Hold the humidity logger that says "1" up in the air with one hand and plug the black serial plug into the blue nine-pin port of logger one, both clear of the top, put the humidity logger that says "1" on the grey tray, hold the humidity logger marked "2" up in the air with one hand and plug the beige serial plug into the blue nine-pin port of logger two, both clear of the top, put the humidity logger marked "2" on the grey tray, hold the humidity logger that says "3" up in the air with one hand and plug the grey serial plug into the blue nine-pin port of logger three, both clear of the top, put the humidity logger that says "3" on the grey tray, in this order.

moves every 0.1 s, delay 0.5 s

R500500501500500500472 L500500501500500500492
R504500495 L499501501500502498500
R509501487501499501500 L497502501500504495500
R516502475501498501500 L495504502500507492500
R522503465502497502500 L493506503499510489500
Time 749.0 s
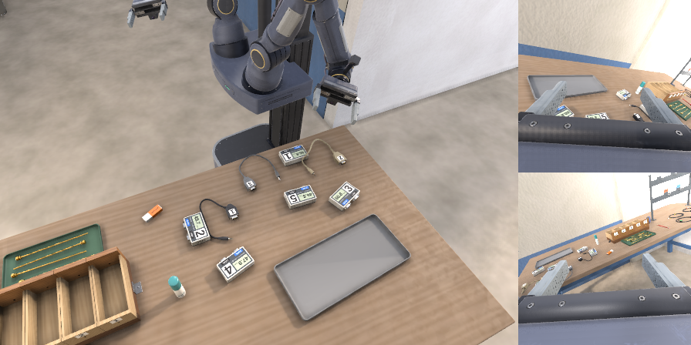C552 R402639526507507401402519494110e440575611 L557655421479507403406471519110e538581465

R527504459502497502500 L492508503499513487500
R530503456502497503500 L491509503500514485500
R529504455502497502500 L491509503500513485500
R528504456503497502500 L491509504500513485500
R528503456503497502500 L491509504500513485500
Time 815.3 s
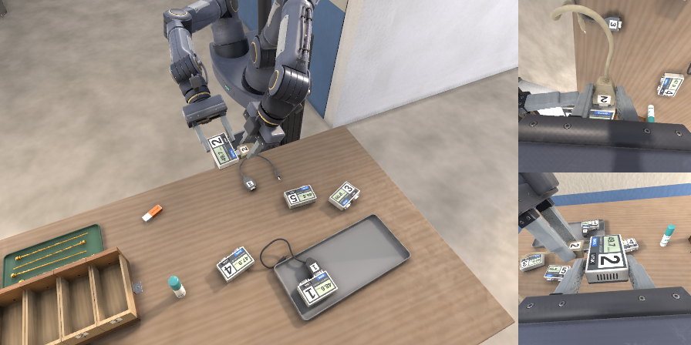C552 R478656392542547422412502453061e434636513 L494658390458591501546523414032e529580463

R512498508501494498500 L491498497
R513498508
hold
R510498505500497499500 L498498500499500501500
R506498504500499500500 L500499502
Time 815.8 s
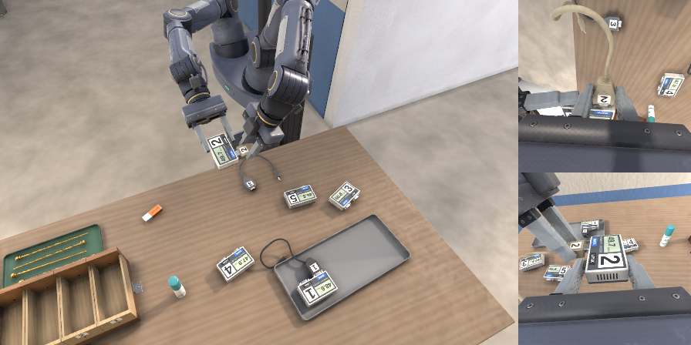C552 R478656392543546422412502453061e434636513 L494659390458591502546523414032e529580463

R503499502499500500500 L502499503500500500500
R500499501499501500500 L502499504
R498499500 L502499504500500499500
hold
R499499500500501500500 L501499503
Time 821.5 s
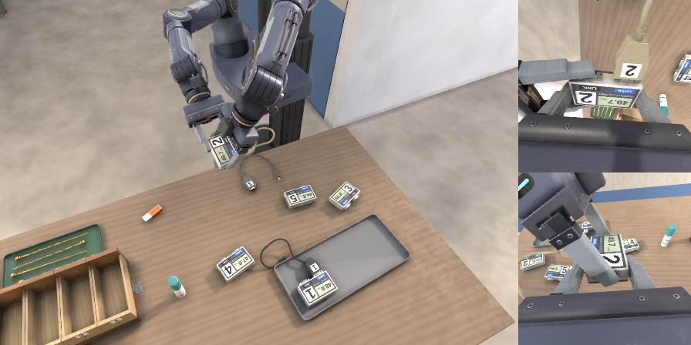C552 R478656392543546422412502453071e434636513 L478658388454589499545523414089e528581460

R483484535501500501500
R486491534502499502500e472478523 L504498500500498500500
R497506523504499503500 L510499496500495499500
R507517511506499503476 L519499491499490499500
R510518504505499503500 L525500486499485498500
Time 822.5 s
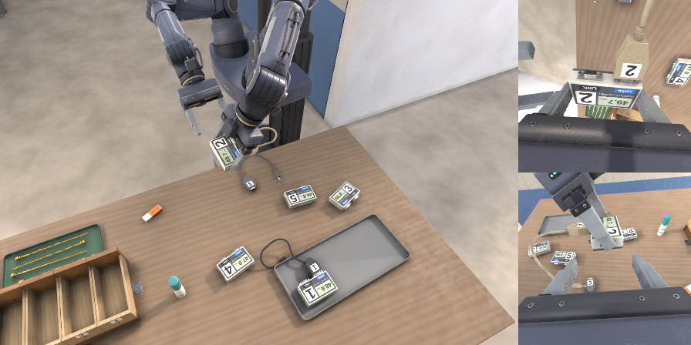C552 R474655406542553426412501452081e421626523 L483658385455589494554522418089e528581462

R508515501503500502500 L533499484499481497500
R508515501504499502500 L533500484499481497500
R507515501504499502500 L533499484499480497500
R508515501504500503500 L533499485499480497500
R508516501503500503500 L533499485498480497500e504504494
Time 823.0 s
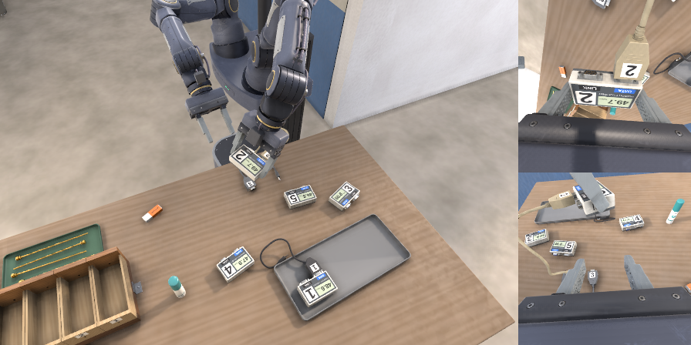C552 R478664406540559430413501451057e425628520 L499658376465591478579517441089e528580463

R508515501503499502500 L533499485498481497500
R507516501504499502500 L533499485499481497500
R508515501504500502500 L533499485499481497500
R508516501503500503500 L534499485499481497500
R508516502503500503500 L534499485498481497500
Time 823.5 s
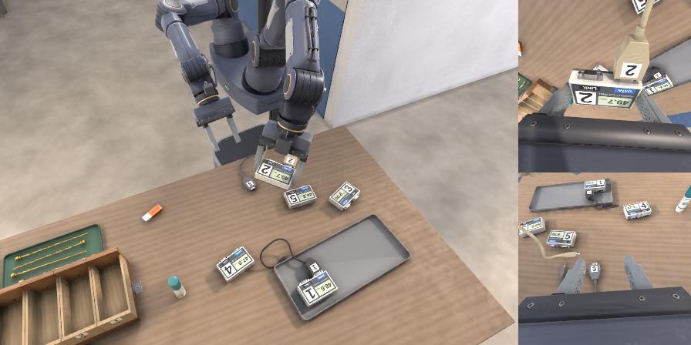C552 R481672406538565434413501450057e429631517 L514658368477592468594512469089e528580462

R508515501503499502500 L533499485498480497500
R507515501503499502500 L533501486499480497500
R508516501504499502500 L534506486499481497500
R508515501504500503500 L531518487499483497500
R508515501504500503500 L527533488499485497500
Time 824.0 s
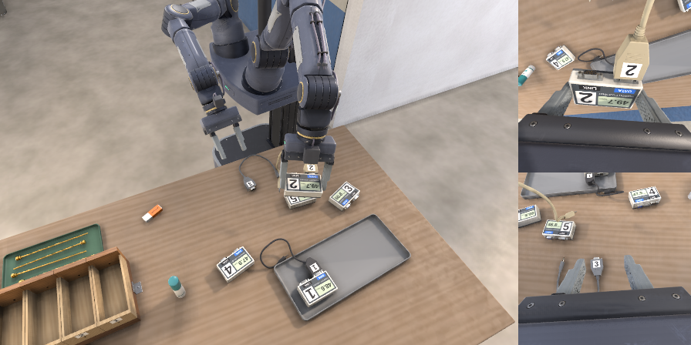C552 R485681405536571439414500450057e435634513 L533659358496592461600507506089e529584457

R507515501503500503500 L523544486499488498500
R507516501503500502500 L522547482499492499500
R507515502503499502500 L520544476499496499500
R507513502503499502500 L519540472
R505510502502500502500 L518538470
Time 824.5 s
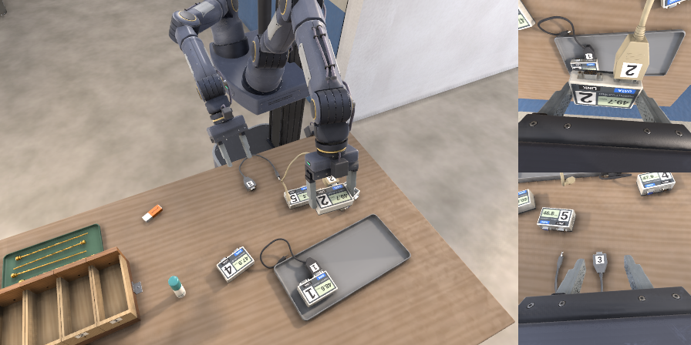C552 R489690405533576444414500449057e442638510 L550664350514591461592502538089e529591447

L518537470
L514530475
L510521482499500500500
L506510490
R501499502 L503504497
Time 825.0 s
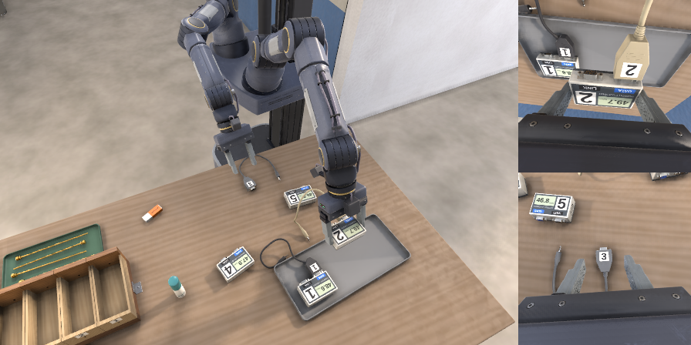C552 R493698405531580449415500448057e448642508 L560687338520590462588500548089e532612431

hold
hold
hold
hold
hold
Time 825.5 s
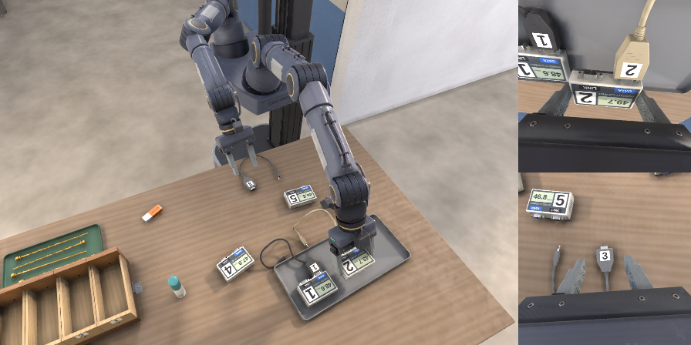C552 R493699405530581449414500448057e448642508 L566700327520590462588501548089e534629424

L500497502
hold
hold
hold
R501509499 L500508502
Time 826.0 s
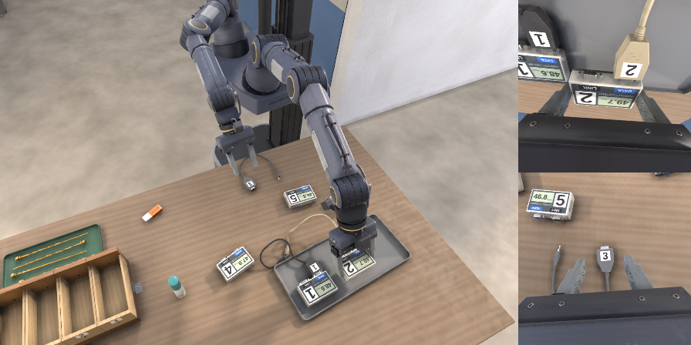C552 R493699405530581449414500448057e448642508 L566700327520590462588501548089e535629424

R503518496501499500500 L500517502
R504524495 L500521502
R504523495 L500517502
R503521497 L500514502
R503517498 L500512502
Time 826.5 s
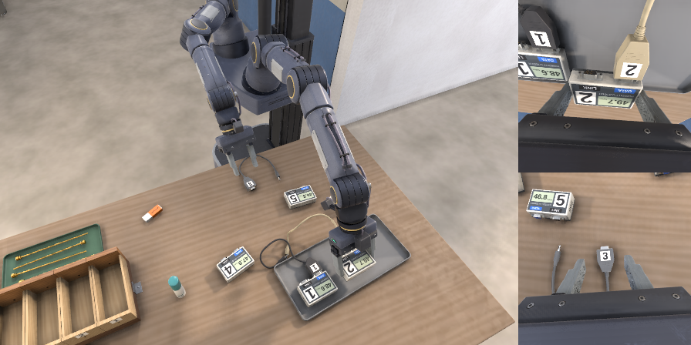C552 R493699405530581449414500448057e449643508 L566700327520590462588501548089e535630424

R502509500 L500507502
hold
hold
R500499501500500500460
R500499501500500500460
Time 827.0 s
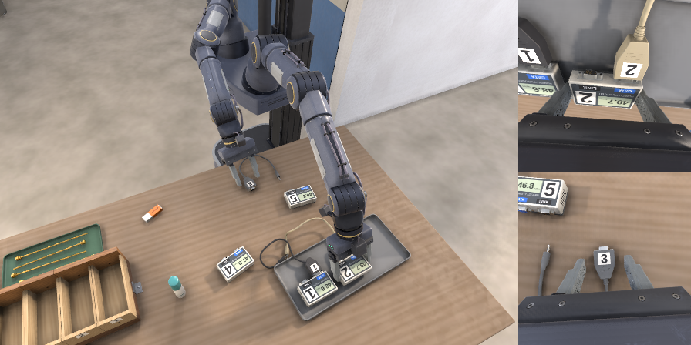C552 R495711402531581451415500447057e457653506 L566710327520590462588501548089e535635423

R500499502500500500460
hold
R500498502499500500460
R501499503500500500467
hold
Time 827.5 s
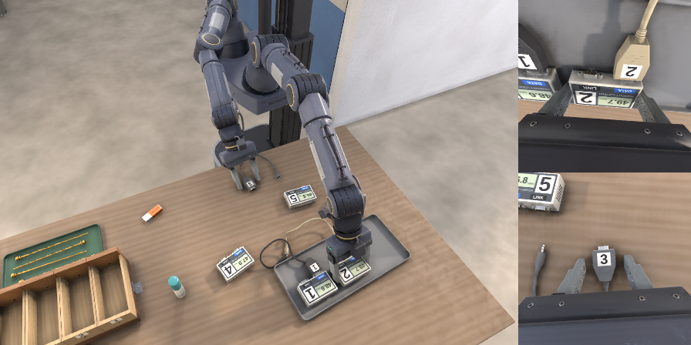C552 R495712401531581451415500447057e459655506 L566711327520590462588501548089e535635423

R500499502
hold
hold
hold
hold
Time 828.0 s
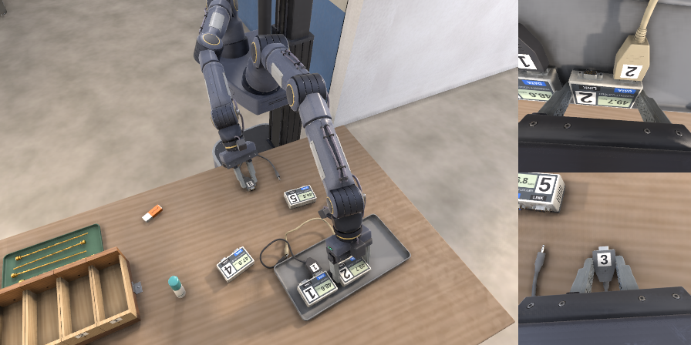C552 R495712401531581451415500447032e458654506 L566711327520590462588501548089e535635423

hold
hold
hold
R501498503
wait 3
L500500502500500500510
L500500502500500500508
hold
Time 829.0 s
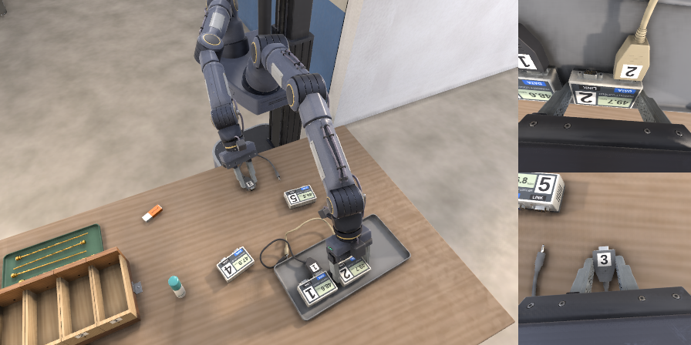C552 R495712401531581451415500447032e458654506 L566711327520590462588501548089e535635423

hold
hold
hold
R500494503 L500492502
R498484505 L500482502
R496471509 L501471506500502500500
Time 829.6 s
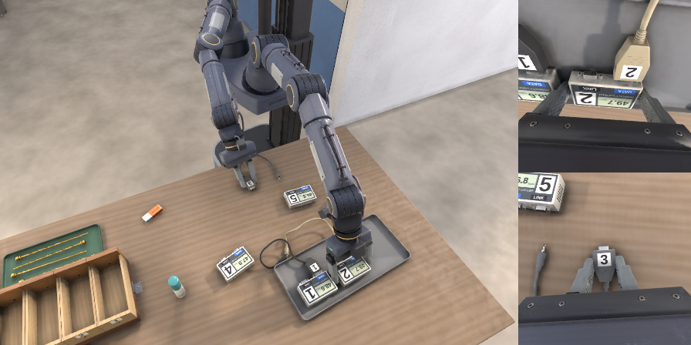C552 R495712401531581451415501447032e458654506 L566711327520590462588501548097e535635423

R494459512 L503467515501507500500
R493453514 L505473525502513500500
R493448514e482464508 L506486532503517500500e520466522
R494448514499501498500e483465510 L505496536503519500488
R496448512499502494500 L505499536503520500500
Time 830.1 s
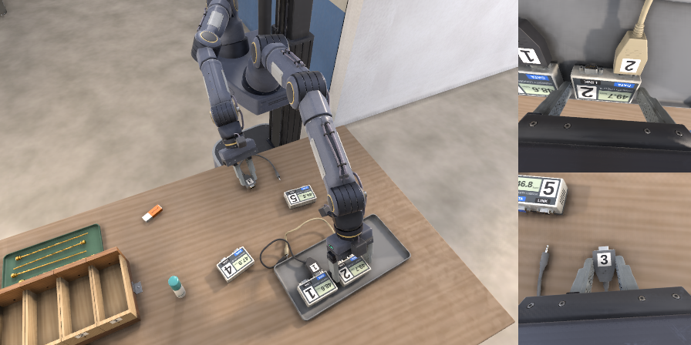C552 R494706403531581451415500448032e453649507 L566705328520590462588500547097e535630424

R497453510498503490500 L505499537503520500500
R501464506497504486500 L505498537503520500500
R505476503496506484500 L506499537503520500500
R506483500496506483500 L506499537503520499500
R506486500496506482500 L506499538503520500500
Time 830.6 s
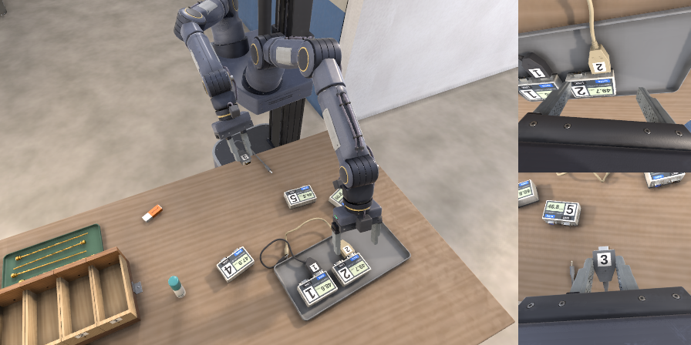C552 R491681409533580449414503449032e442632512 L568699343509592462598498519097e544612435

R506486499496506482500 L506498538503520500500
R506486500495506483500 L506499537503520500500
R506486499495506483500 L506499537503520499500
R505487500496506482500 L507499537503520499500
R505486500496506482500 L507499538504520500500
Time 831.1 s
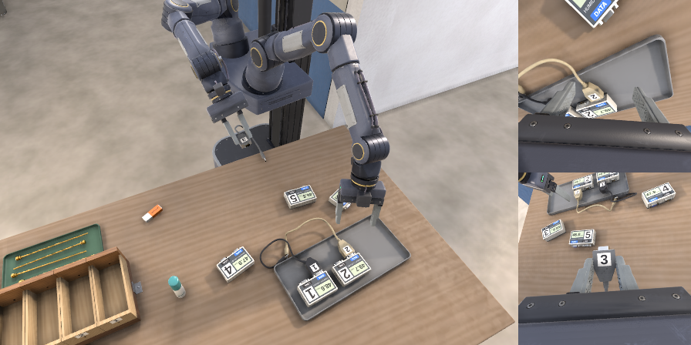C552 R492669409546567442413521456032e434629515 L571699360498594465599497487085e551605444

R504486500496506482500 L507499538504520500500e505493513
R504486500495506483500 L506498536503519500500e498492508
R504487500496506483500 L505499531502516500500e495493504
R504487500496506484500 L503500522502511500500e497496502
R504489500497505487500 L502499513501507500500e499498501
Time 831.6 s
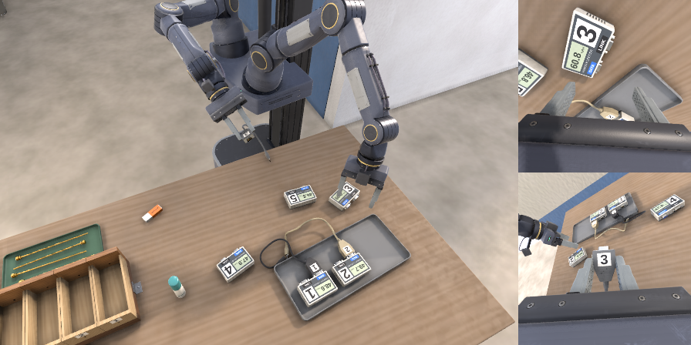C552 R495662409557546432419545463032e426633518 L574699378488595472588497453085e557599455

R502492500497503491500
R501495501498502495500
R500497501 L500499501
R501498501500500499500
hold
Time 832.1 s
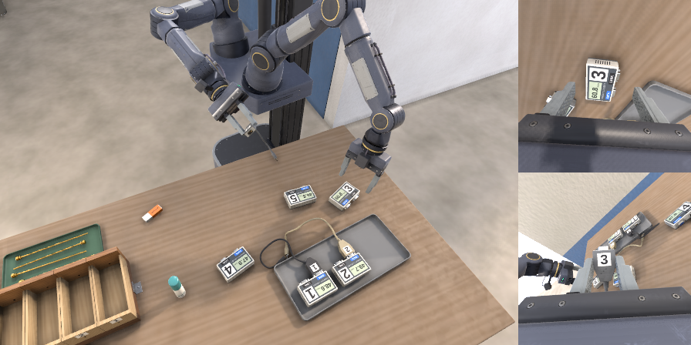C552 R497655408559522422432566467032e421637520 L577698393482596481571500430085e557595460

hold
hold
hold
hold
L501500501
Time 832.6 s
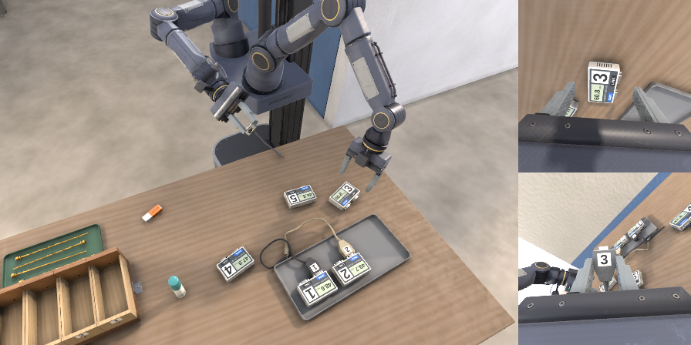C552 R498654407559518421436569467032e420639520 L577698394481596482571500430085e557595460

R500500501
hold
hold
hold
hold
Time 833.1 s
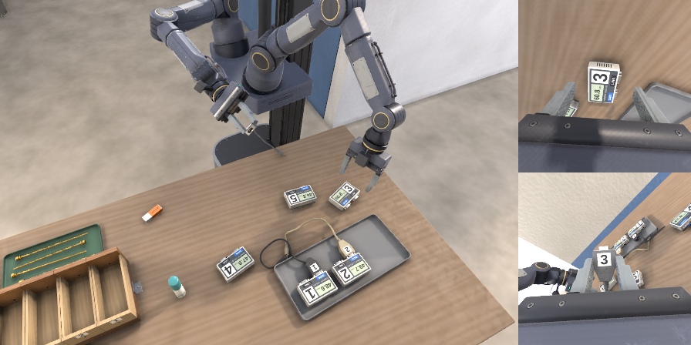C552 R497654407559518421435569467032e420639520 L577698394481596481571500430085e557595460

hold
hold
L498509500500501499500
L497519499e500510488
L497525499
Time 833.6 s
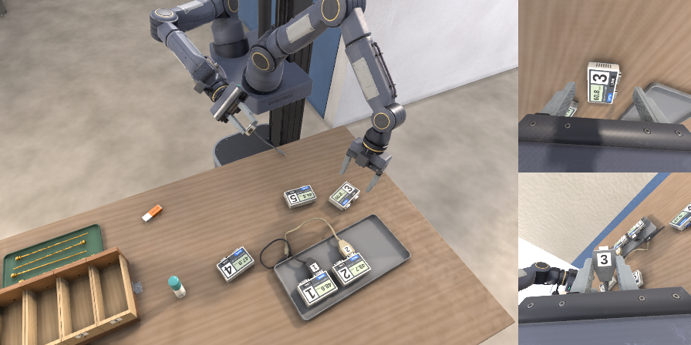C552 R497654407559518421435569467032e420639520 L577699394481596482571500430085e557595459

L498524499
L499522500
L499517500
L500509500
hold
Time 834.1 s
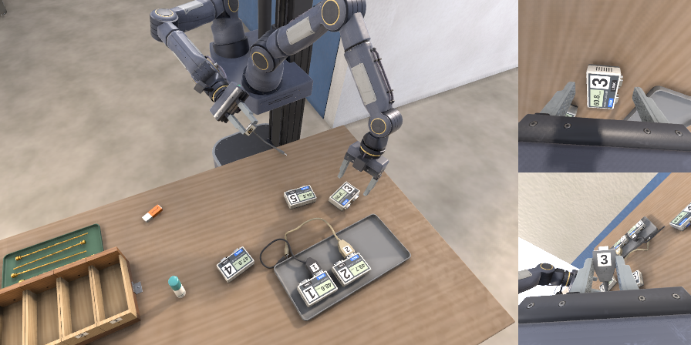C552 R497655407559518421435569467032e420639520 L576705393482597482570500429085e557598456

hold
L500499502500500500460
L500499502500500500460
L500499501500500500460
L500499501500500500460
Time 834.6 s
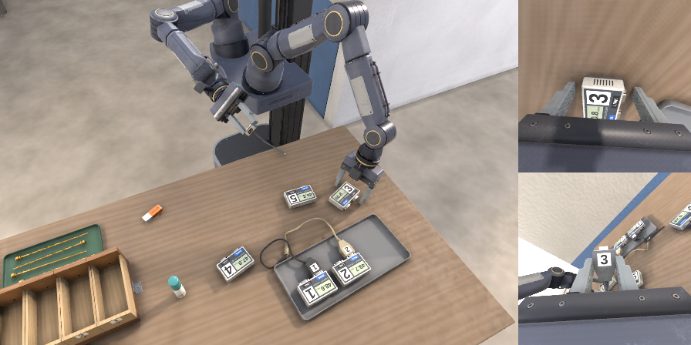C552 R497654407559518421435569467032e420639520 L575713392482597482570500429085e559602454

L500499501500500500460
L500499501500500500490
L500499501500500500490
L500499501500500500490
hold
hold
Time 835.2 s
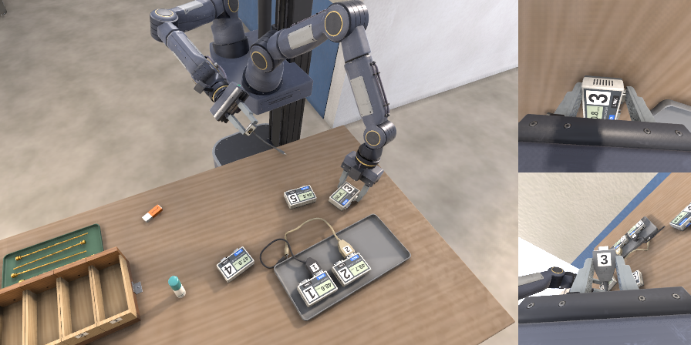C552 R497654407559518421435569467032e420639520 L575713393482597482570500429061e559602454

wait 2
R499501503499501499500 L501487502
R497504504499502498500 L501474503
R496506505499503498500 L497460505502499500500
R497506505499503497500 L491454506506497501500
R497505504 L480460505511495503500
R496506503500502498500 L470474504516493504500
R497505503500503497500 L463484503518492504500
R497506504499503497500 L461486503518492504500
R497506505499502497500 L462487504518492505500
